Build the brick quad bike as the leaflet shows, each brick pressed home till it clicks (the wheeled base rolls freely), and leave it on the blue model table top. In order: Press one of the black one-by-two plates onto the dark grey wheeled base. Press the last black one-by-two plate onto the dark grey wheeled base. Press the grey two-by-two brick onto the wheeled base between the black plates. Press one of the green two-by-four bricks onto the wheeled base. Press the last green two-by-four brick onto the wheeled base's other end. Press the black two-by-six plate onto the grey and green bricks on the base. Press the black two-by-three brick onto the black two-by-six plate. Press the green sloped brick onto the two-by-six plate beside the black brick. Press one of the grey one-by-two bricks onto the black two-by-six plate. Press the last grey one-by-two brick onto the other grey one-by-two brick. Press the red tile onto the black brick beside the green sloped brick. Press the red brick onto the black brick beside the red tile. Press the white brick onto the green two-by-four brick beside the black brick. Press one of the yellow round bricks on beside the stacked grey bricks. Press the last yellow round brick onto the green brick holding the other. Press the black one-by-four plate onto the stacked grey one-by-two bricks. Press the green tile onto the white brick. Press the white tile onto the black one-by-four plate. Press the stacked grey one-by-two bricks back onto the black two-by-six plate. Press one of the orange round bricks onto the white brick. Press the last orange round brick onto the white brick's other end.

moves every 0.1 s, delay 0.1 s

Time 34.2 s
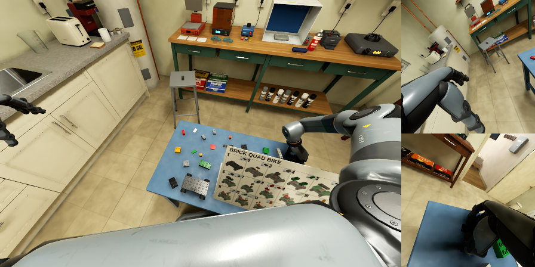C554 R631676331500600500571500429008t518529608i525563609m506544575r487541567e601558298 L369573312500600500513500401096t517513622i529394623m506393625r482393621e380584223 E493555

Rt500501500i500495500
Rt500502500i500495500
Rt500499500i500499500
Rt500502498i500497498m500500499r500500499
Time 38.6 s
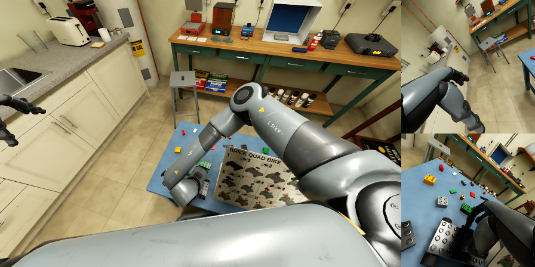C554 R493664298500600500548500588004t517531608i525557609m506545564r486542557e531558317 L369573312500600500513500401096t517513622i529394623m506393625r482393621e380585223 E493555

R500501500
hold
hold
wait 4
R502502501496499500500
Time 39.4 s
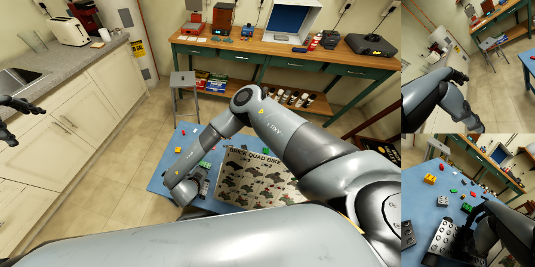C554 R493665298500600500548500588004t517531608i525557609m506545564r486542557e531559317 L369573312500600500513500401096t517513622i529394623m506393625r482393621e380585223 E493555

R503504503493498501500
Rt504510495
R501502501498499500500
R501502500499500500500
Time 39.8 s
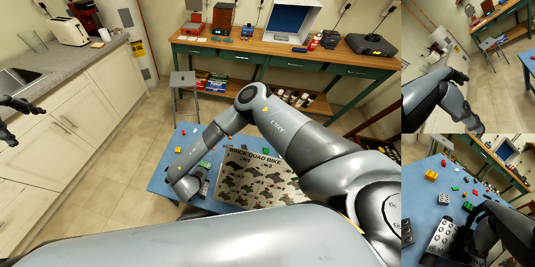C554 R494666298499600494546506588004t517531608i525557609m506545564r486542557e534558317 L369573312500600500513500401096t517513622i529394623m506393625r482393621e380585222 E493555

R501502500
R500502500
R500503500
hold
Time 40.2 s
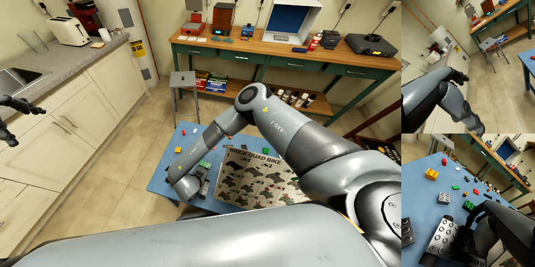C554 R494667299499600493547507588004t517531608i525557609m506545564r486542557e535558318 L369573312500600500513500401096t517513622i529394623m506393625r482393621e380585223 E493555

R500502500
hold
hold
hold
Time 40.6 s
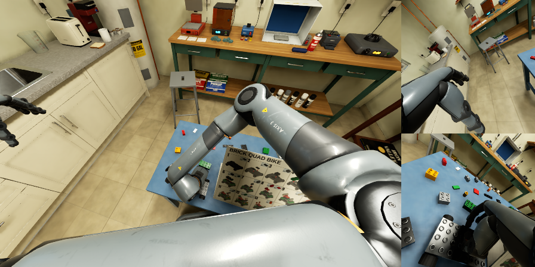C554 R494667299499600493547506588004t517531607i525557609m506545564r486542557e534559317 L369573312500600500513500401096t517513622i529394623m506393625r482393621e380585223 E493555

R501500500t502505498i500495497
Rt500501500i500499500
R500500500t500499500i500501500
R500499500t500498500i500502500
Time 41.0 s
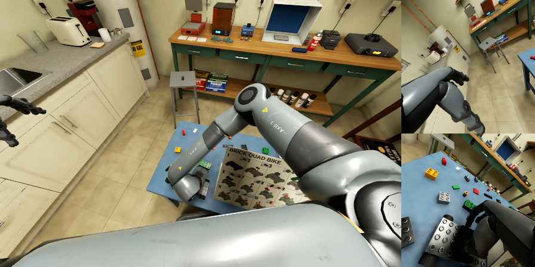C554 R494667299499600493547507588004t517531608i525557609m506545564r486542557e535559317 L369573312500600500513500401096t517513622i529394623m506393625r482393621e380585222 E493555

R500496500t500497500i500503500
R500492499t500496500i500504500m500500501
R499491496t500495500i501508500m500499505r500499505
R499493493t500498500m500498507r500498506
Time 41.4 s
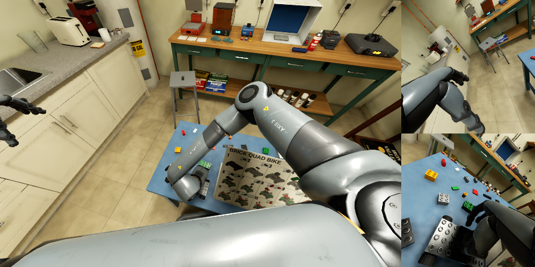C554 R494665298499600493547507588009t517527607i525561609m506545564r486542557e535557318 L369573312500600500513500401096t517513622i529394623m506393625r482393621e380585222 E493555

R498497488m500499507r500498507
R497500485m500500506r500499505
R498505489r500500504
R499509496m500500503
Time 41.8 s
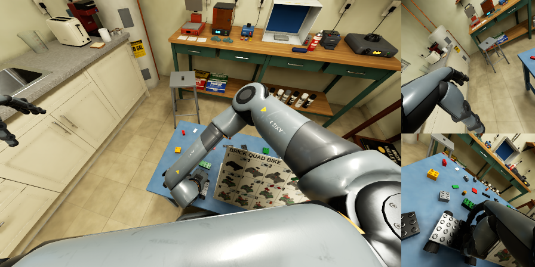C554 R493664293499600493547507588013t517526607i526566609m506543573r487540565e533558317 L369573312500600500513500401096t517513622i529394623m506393625r482393621e380585223 E493555

R500509500
R501508500m500500501
hold
Ri500502503
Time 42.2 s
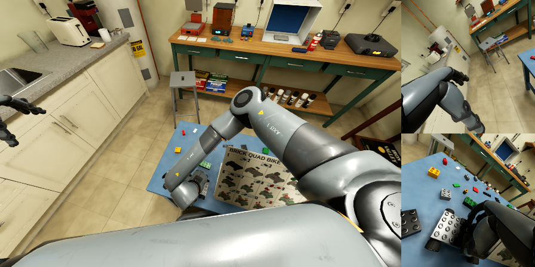C554 R493666294499600494547506588012t517526607i526565606m506543575r487540567e532560317 L369573312500600500513500401096t517513622i529394623m506393625r482393621e380585223 E493555

hold
Ri500503504
hold
R500502498i500504505
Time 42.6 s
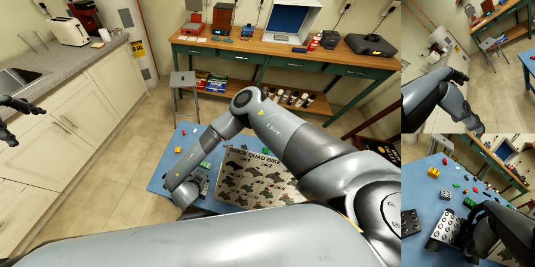C554 R493666294499600494547505588012t517526607i526565607m506543575r487540567e532560317 L369573312500600500513500401096t517513622i529394623m506393625r482393621e380585223 E493555

R500494498
R501487499i500504504
R501484501i500501501
R500485501i500498498
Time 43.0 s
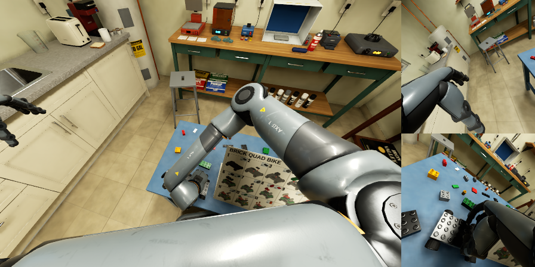C554 R493662293499600493547506588014t517526607i526569612m506543575r487540567e532558317 L369573312500600500513500401096t517513622i529394623m506393625r482393621e380585222 E493555

R500489499
R500491500i500498498
R500493500
R500495500
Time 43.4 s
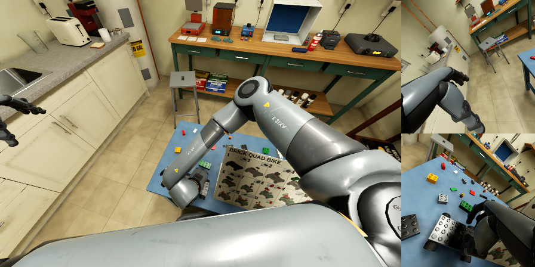C554 R493658293499600493547506588013t517526607i526567609m506543575r487540567e533554318 L369573312500600500513500401096t517513622i529394623m506393625r482393621e380585223 E493555

R500497500
hold
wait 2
Rt500499503i500503504m500500502
Rt499490511i501513513m500503517
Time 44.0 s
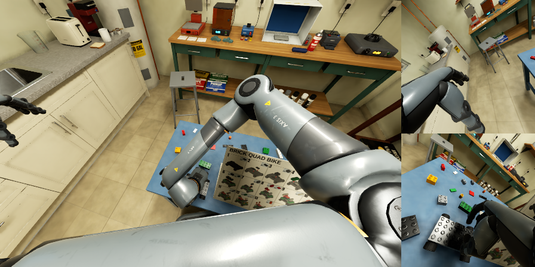C554 R493657293499600493547507588013t517526607i526566609m506543575r487540567e533553318 L369573312500600500513500401096t517513622i529394623m506393625r482393621e380585222 E493555

Rt499476515i502528515m500522539
Rt500468511i503532509m500545545
Rt501471504i502525501m500554532
Rm500538512
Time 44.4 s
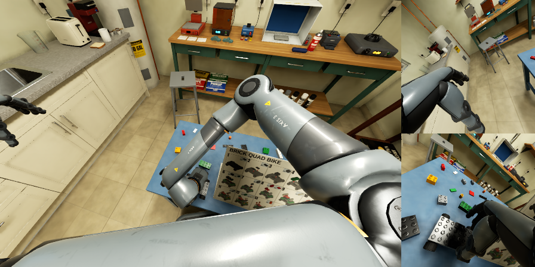C554 R493657293499600493547507588058t516504622i528594625m506562614r487540567e533553318 L369573312500600500513500401096t517513622i529394623m506393625r482393621e380585222 E493555

Rm500524500
hold
hold
R497496506500503500500t500504501i499491501m500494499
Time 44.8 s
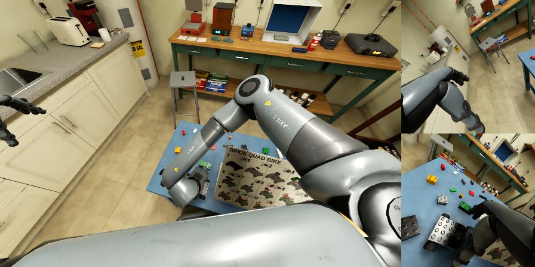C554 R493657293499600493547507588096t517487622i529606623m506606625r487540567e533553318 L369573312500600500513500401096t517513622i529394623m506393625r482393621e380585222 E493555

R494494513500507500500t500510501i499485501m500488500
R490496520501515500500t500513501i499486500m500487500
R488499524502523500500t499515501i499488500m500487501
R487502526502527499500t499514500i499487500m500487500
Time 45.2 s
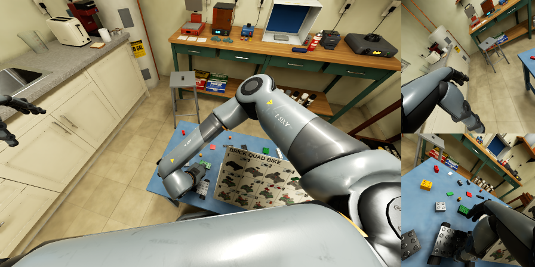C554 R490655299498600494560506580078t517499623i528591624m506594624r487540567e534553318 L369573312500600500513500401096t517513622i529394623m506393625r482393621e380585223 E493555

R487504527502528499500t500513500i499487500m500488500
R487505526502527499500t500512500i499495500m500489500
R487505526502527499500t500504500i500496500m500495500
R487507525501528499500t500503500m500496500
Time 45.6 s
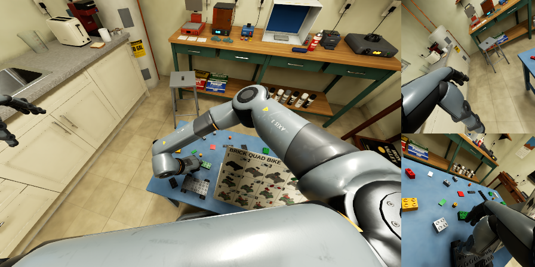C554 R484657311499600498587502549049t517514624i526579624m506579625r487540567e533559317 L369573312500600500513500401096t517513622i529394623m506393625r482393621e380585222 E493555

R487508526501527499500t500499500i500499500m500499500
R489510522501520500500t500504500i500498500m500497500r500500499
R491512517501512500500t500501500i500499500m500499500r500500501
R495511510501506500500t500504500i500498500m500498500r500499500
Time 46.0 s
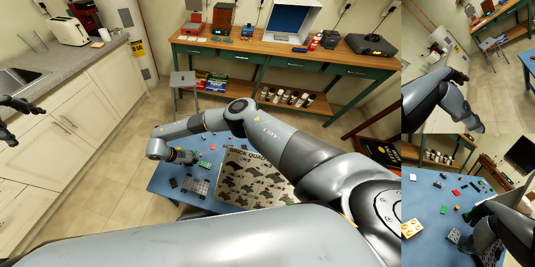C554 R479660320500600499598500518046t517515624i526577624m506577625r487540566e527566313 L369573312500600500513500401096t517513622i529394623m506393625r482393621e380585222 E493555

R498508504t500501500i500501500m500501500r500500501
R500506501i500501500
R501504500t500499500
R501502500
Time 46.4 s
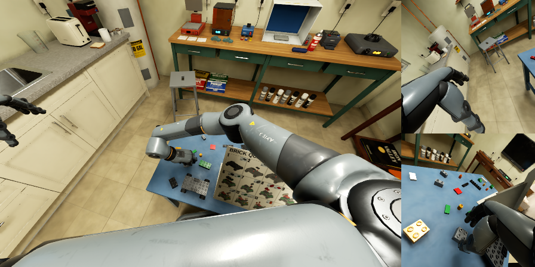C554 R478664323500600500599500513043t517517624i526577624m506577625r487540567e524569311 L369573312500600500513500401096t517513622i529394623m506393625r482393621e380585223 E493555

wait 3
R500500500
hold
hold
R500507500
R500513500
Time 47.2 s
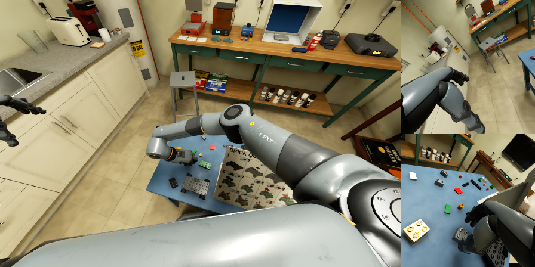C554 R478665323500600500599500513044t517517624i526577624m506577625r487540567e524570311 L369573312500600500513500401096t517513622i529394623m506393625r482393621e380585222 E493555

R500513500
R500510499
R500507499
R500504500
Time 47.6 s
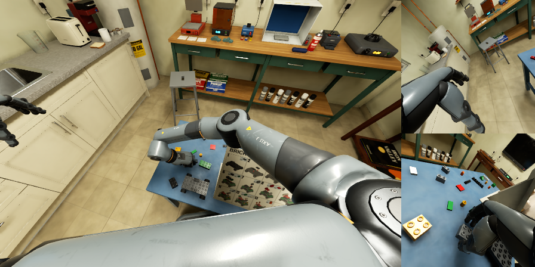C554 R478670323500600500599500513044t517517624i526577624m506577625r487540567e523573309 L369573312500600500513500401096t517513622i529394623m506393625r482393621e380585222 E493555

R500502500
hold
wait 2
Rt500505500i500495500m500495500
hold
